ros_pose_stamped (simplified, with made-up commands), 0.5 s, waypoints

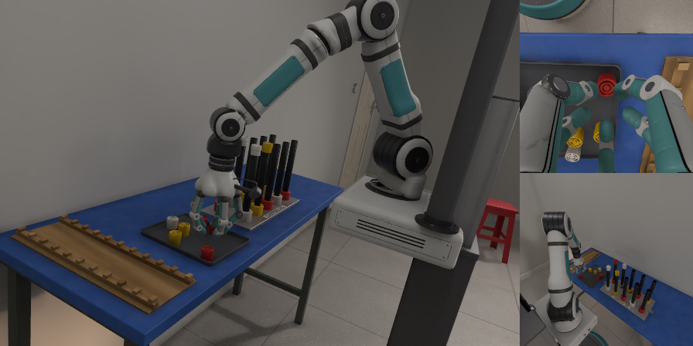R 408 327 92, 0 0 -100, 81 58 0, 39, tips 0 -27 146, 25 -8 146, 16 22 146, -16 22 147, -26 -8 146. Base. Camera -24 1056 475, 40 -88 -26, -88 -45 17
pose: {position: {x: 0.4079, y: 0.3266, z: 0.0918}, orientation: {x: 0.457, y: 0.889, z: -0.002, w: 0.001}}
gripper: {position: 0.0388}
thumb: {thumb_x: 0.0000, thumb_y: -0.0274, thumb_z: 0.1464}
index: {index_x: 0.0252, index_y: -0.0085, index_z: 0.1460}
middle: {middle_x: 0.0162, middle_y: 0.0224, middle_z: 0.1463}
ring: {ring_x: -0.0159, ring_y: 0.0220, ring_z: 0.1465}
little: {little_x: -0.0260, little_y: -0.0082, little_z: 0.1464}
base: {forward: 0.0000, left: 0.0000, turn_left: 0.000}

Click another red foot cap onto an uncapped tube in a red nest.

pose: {position: {x: 0.4103, y: 0.3265, z: 0.0332}, orientation: {x: 0.457, y: 0.889, z: -0.001, w: 0.001}}
gripper: {position: 0.0392}
thumb: {thumb_x: 0.0000, thumb_y: -0.0271, thumb_z: 0.1464}
index: {index_x: 0.0247, index_y: -0.0081, index_z: 0.1457}
middle: {middle_x: 0.0162, middle_y: 0.0222, middle_z: 0.1461}
ring: {ring_x: -0.0156, ring_y: 0.0221, ring_z: 0.1466}
little: {little_x: -0.0261, little_y: -0.0082, little_z: 0.1464}
base: {forward: 0.0000, left: 0.0002, turn_left: 0.000}
